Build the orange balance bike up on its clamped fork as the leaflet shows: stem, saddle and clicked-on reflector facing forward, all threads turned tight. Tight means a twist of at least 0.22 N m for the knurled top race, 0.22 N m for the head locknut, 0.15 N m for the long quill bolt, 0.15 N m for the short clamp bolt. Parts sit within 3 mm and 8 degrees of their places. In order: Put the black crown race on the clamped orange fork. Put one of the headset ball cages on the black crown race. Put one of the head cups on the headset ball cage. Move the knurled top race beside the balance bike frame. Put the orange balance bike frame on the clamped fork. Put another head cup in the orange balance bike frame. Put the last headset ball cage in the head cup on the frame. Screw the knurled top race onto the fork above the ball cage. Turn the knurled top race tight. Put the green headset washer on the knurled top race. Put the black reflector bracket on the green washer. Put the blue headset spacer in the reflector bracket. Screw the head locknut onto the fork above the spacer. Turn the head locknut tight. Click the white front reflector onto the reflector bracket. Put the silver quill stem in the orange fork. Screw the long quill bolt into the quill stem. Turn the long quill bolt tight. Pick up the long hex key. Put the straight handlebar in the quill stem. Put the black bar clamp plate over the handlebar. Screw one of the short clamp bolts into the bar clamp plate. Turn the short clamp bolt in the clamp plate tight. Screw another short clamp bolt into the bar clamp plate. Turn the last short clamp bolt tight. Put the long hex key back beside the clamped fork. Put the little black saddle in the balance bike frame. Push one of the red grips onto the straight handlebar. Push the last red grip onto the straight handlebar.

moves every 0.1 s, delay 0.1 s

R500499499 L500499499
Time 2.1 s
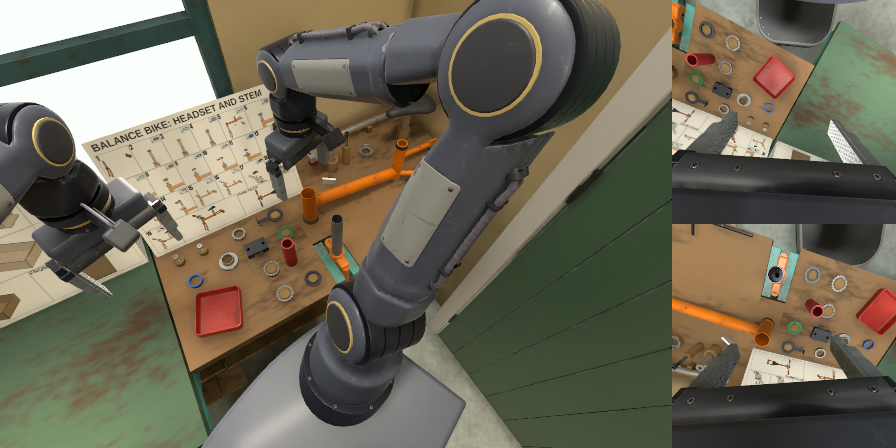C556 R479620361500600500437500422110e529530309 L423606309500600500437500422110e428530232

B498496499
L500500498 B493485496
B486471492
B480459488
B476452486
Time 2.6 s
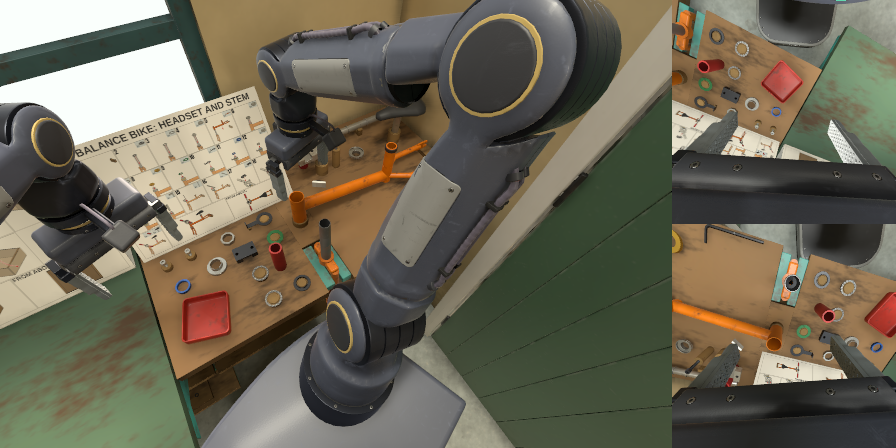C556 R480619362500600500438500422110e527530308 L424606309500600500437500422110e427530231

B476450486
B478454488
B483465490
B488477493
hold
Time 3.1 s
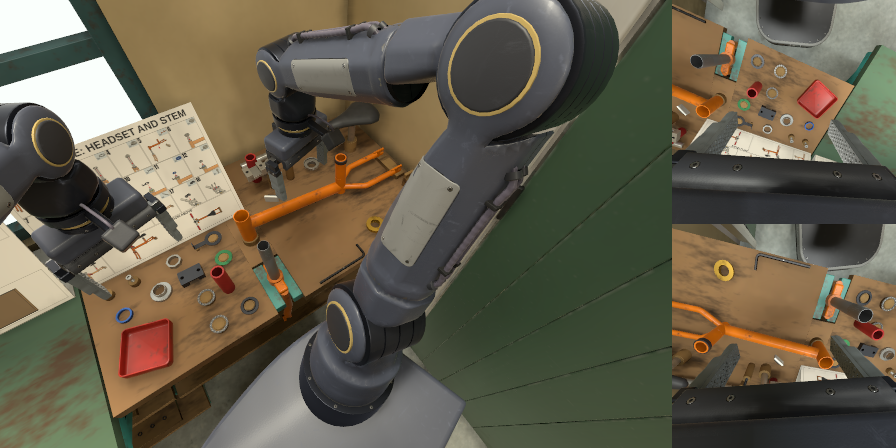C556 R479620361500600499437499422110e526530308 L423606308500600500437499422110e425530231

hold
hold
hold
R503500500
hold
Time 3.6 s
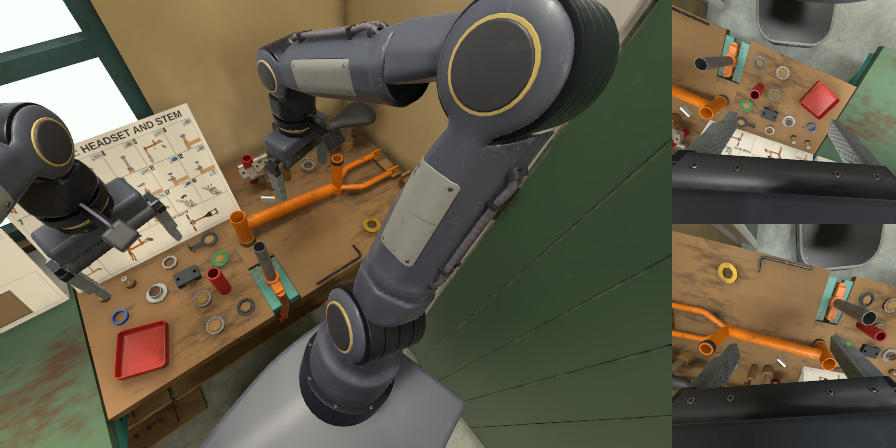C556 R479620362500600500437500422110e529530309 L423606309500600500437500422110e428530232

hold
hold
hold
R500498498500499500460 L499499498
R497495492499493498460 L491496496500503500500
R492493485498485496460 L481494494500506500500
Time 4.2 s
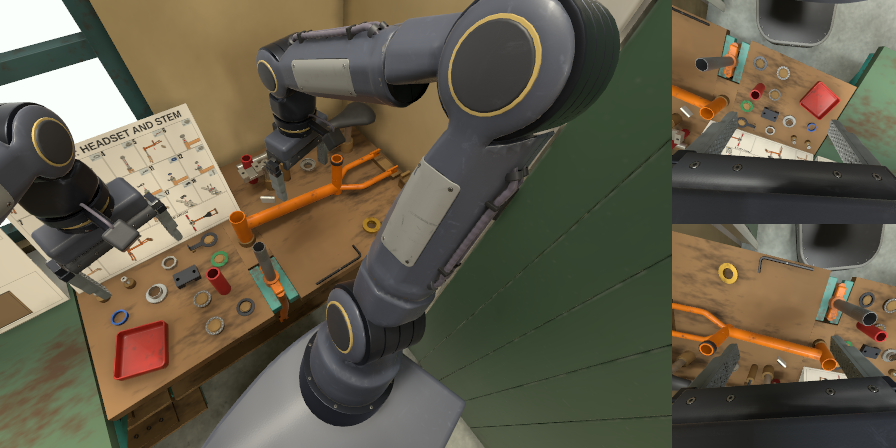C556 R479620361500600499438500422110e529530309 L423606309500600500437500422110e428530232

R486500478498477492460 L468494492500511500500
R483509472498470490462 L459496490500516500500
R481514470498466489500 L452500489501520500500
R481514470498466489500 L451504488501522500500
R481514471499466489500 L455507489500520500500
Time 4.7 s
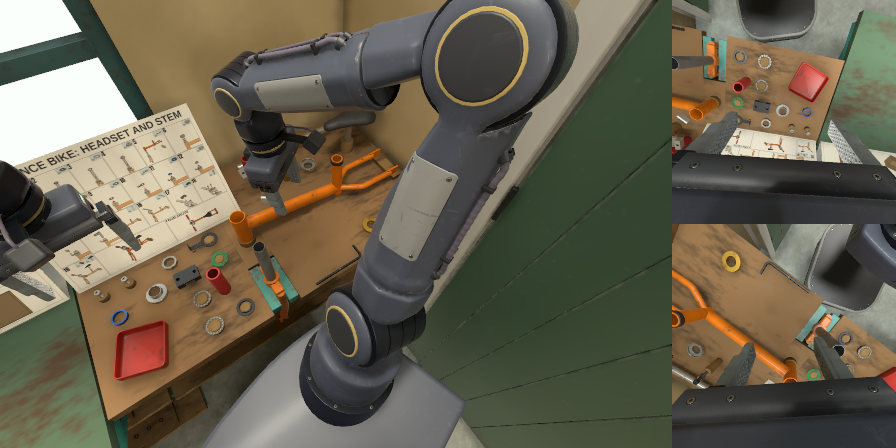C556 R472622350515599499479502402070e525531315 L405605305500600500421500439110e421532229

R481514472501467489500 L463509491500515501500
R481514472502467489500 L474507494500509501500
R480514473503467490500 L483504495500505500500
R480517474504466490500 L492502497
R480522475505466491500
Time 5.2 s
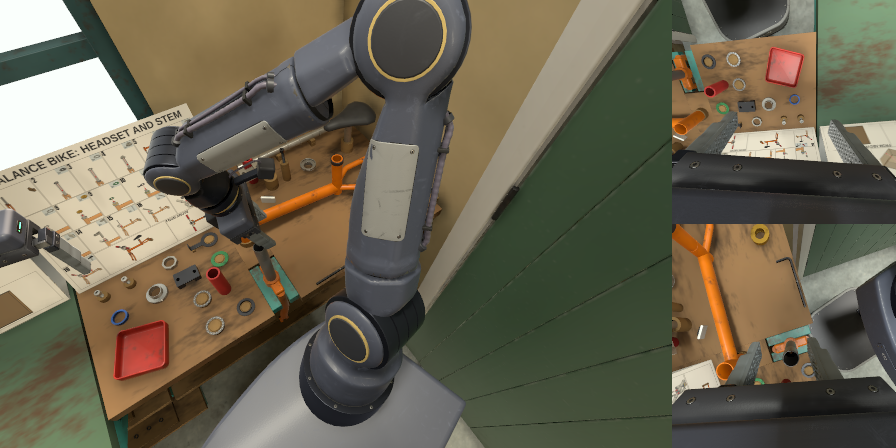C556 R461630335532593517542502409055e510535327 L387608301500600500408500460110e414534229

R480531476507466492500
R480538478508468493500
R481544480508470495500e432527505
R483547483507472496500e433532498
R485547484507475497500
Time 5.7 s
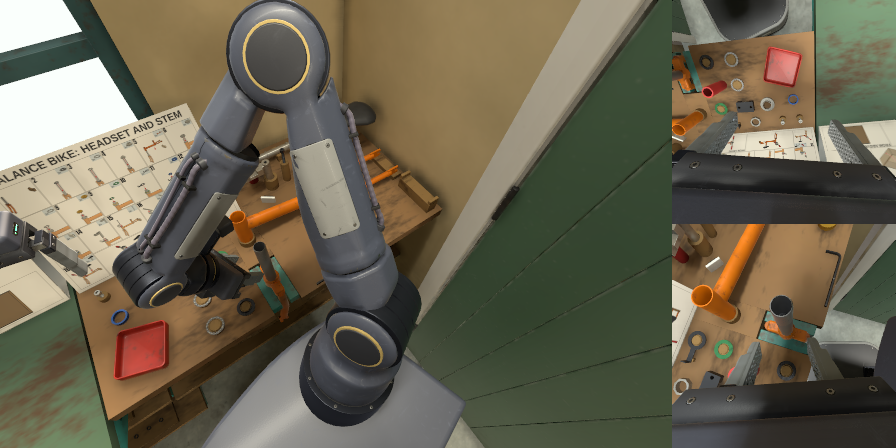C556 R450648324526585547586501449055e479544333 L387609301500600500408500460110e414534229

R486542486506478497500
R491531490504485498500
R496521495502492500500
R499511498
hold
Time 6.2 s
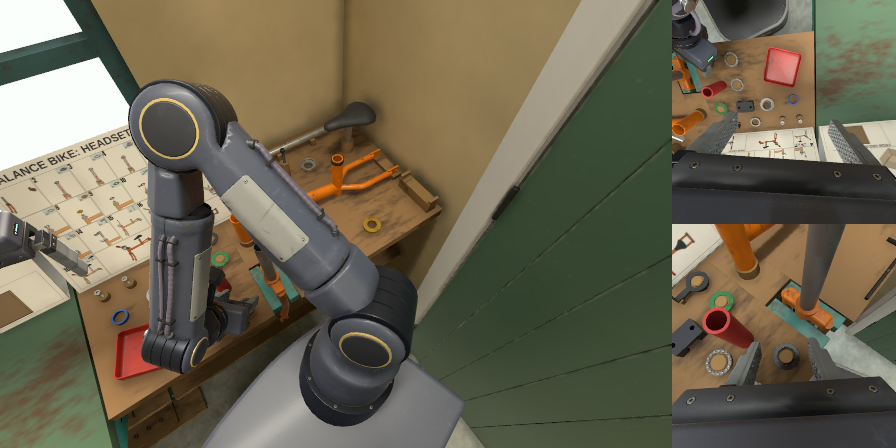C556 R444667318512578561598500481055e454559327 L387609301500600500408500460110e415534229

R501499500
hold
hold
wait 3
L502499499
R501499499
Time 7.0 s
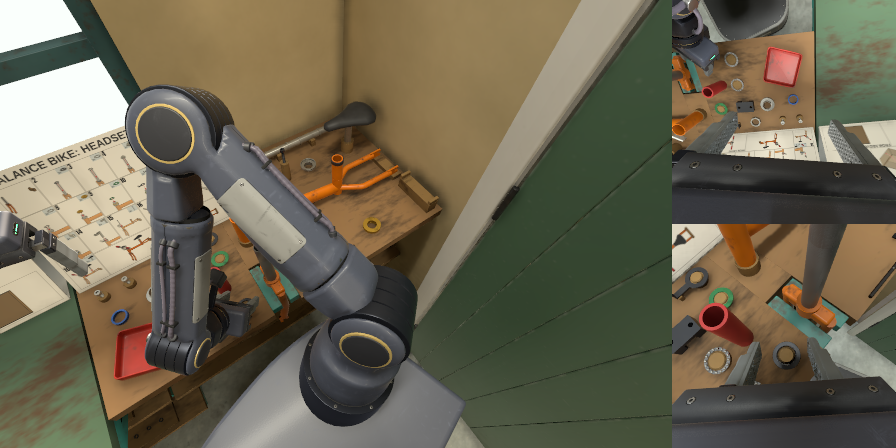C556 R444668318511579561598500481055e453560327 L387609301500600500408500460110e415534229

hold
hold
hold
R501506500
R501513500
R501517500500500499500
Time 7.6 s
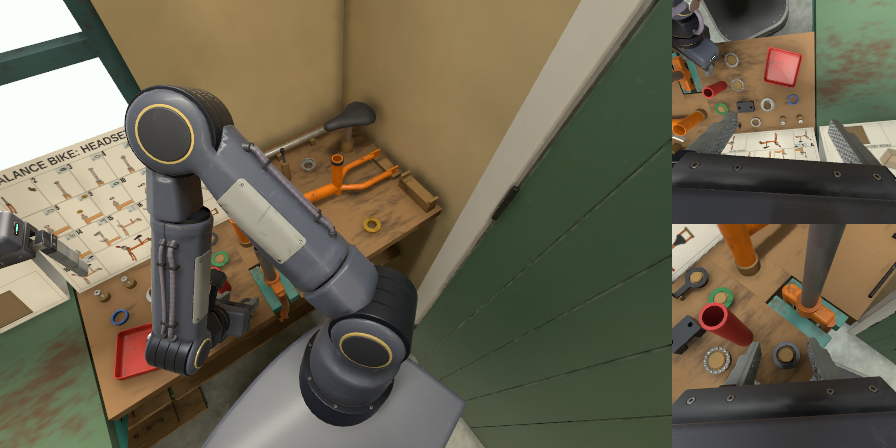C556 R444669318511579561598500481055e452560327 L387609301500600500408500460110e415534229

R501517500
R501516500
R501512499
R501506499e496508502
hold
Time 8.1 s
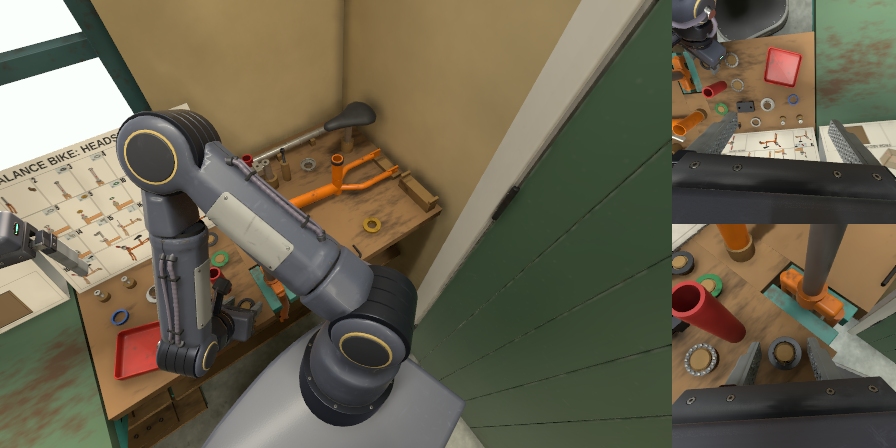C556 R445678318512579561598499481055e447567326 L387609301500600500408500460110e415534229

hold
R500499500500500500474
hold
hold
hold
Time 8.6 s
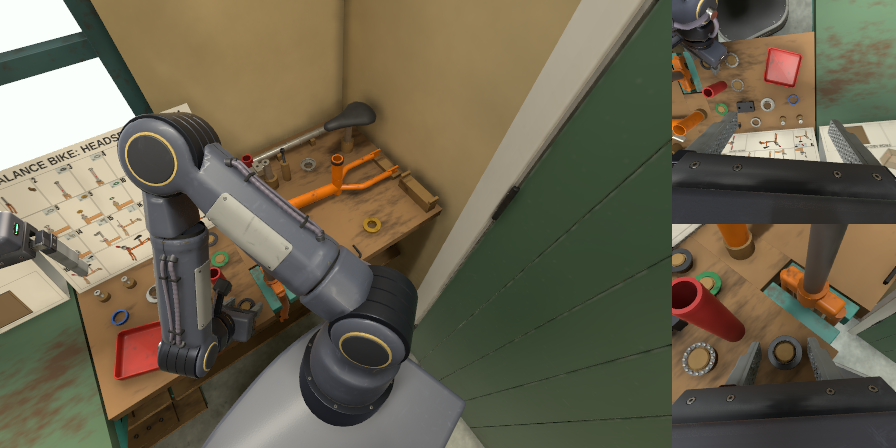C556 R444678318512579561598499481055e446568327 L387609301500600500408500460110e415534229

hold
hold
hold
hold
R501490499
R502479500
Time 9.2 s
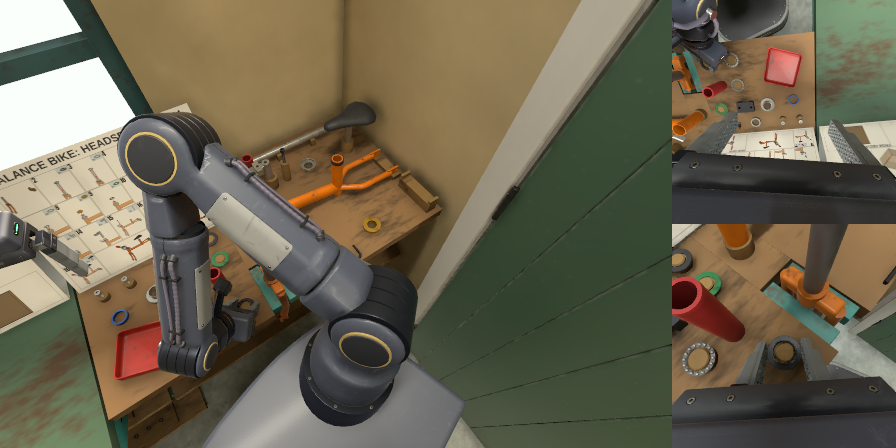C556 R444678318512579561598499481040e446568327 L387609301500600500408500460110e415534229

R503468503
R506461507
R508454509
R510450510e550464507
R510449511
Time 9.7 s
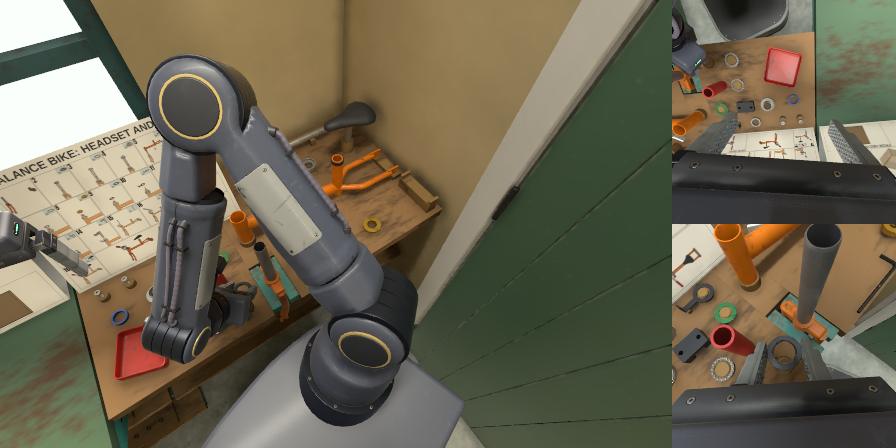C556 R447658321512579560598500481040e461553329 L387609301501600500408500460110e415534229

R510448512
R510450512
R512454514
R516474519
R519494523
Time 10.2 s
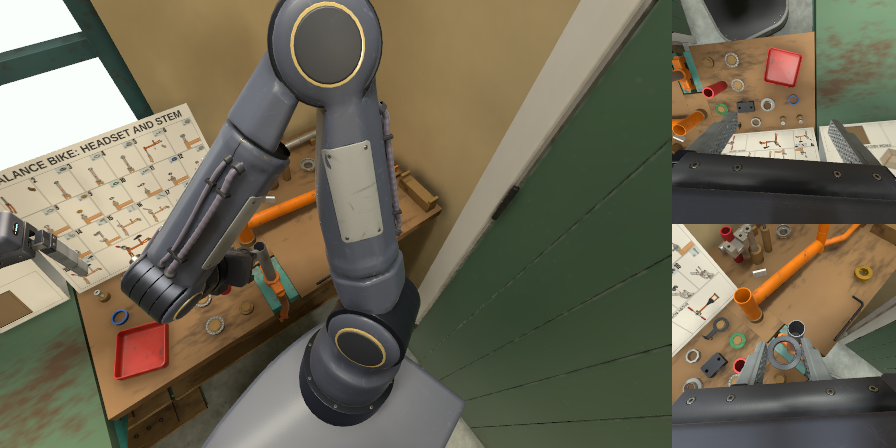C556 R452632328512579560598500481040e493536327 L387608301500600500408500460110e414534229

R515506518
R508510509
R503507503
hold
hold
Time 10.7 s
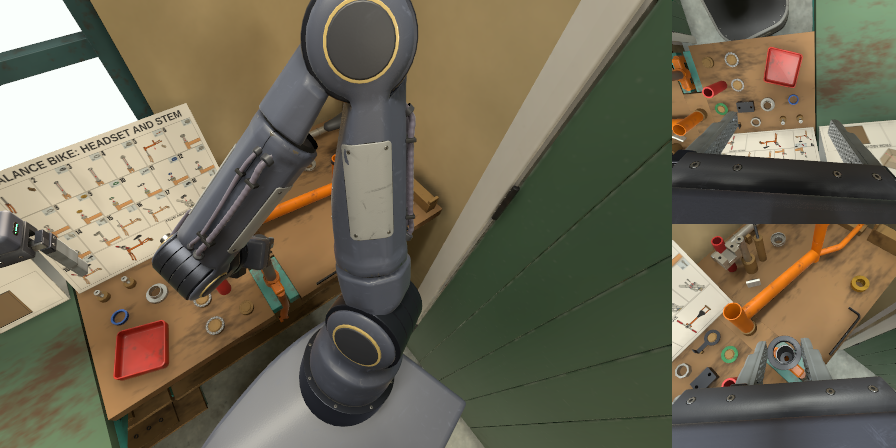C556 R458635335512579561598499481040e500535327 L387608301500600500408500460110e414534229

hold
R500501499
R500502498
R501503498
R501504499
R501504499
